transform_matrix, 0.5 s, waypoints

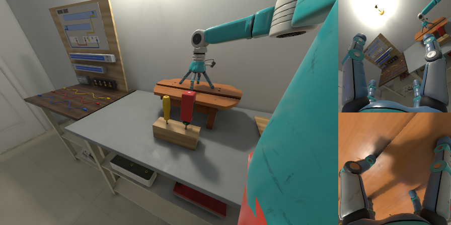R 424 -610 169, 0 1 -100, -23 97 0, 93, tips 0 -53 123, 91 0 113, 0 53 123, -87 0 116. L 450 347 578, 34 -94 -7, -94 -34 5, 126, tips 0 73 123, 73 0 123, 0 -73 123, -73 0 123. Base. Head -49 31. Camera 135 -68 366, 56 -64 -52, -75 -66 0
right matrix: -0.974 -0.227 0.004 0.424 -0.227 0.974 0.006 -0.610 -0.005 0.005 -1.000 0.169; gripper: 0.093; thumb: 0.000 -0.053 0.123; index: 0.091 0.000 0.113; middle: 0.000 0.053 0.123; ring: -0.087 0.000 0.116
left matrix: 0.068 -0.938 0.340 0.450 -0.050 -0.343 -0.938 0.347 0.996 0.047 -0.070 0.578; gripper: 0.126; thumb: 0.000 0.073 0.123; index: 0.073 0.000 0.123; middle: 0.000 -0.073 0.123; ring: -0.073 0.000 0.123
base: 0.000 0.000 0.000
head: -0.849 0.550

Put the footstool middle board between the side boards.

right matrix: -0.974 -0.227 0.004 0.425 -0.227 0.974 0.004 -0.610 -0.004 0.003 -1.000 0.170; gripper: 0.104; thumb: 0.000 -0.061 0.123; index: 0.092 0.000 0.112; middle: 0.000 0.060 0.124; ring: -0.089 0.000 0.114
left matrix: 0.068 -0.938 0.340 0.450 -0.050 -0.343 -0.938 0.348 0.996 0.046 -0.070 0.578
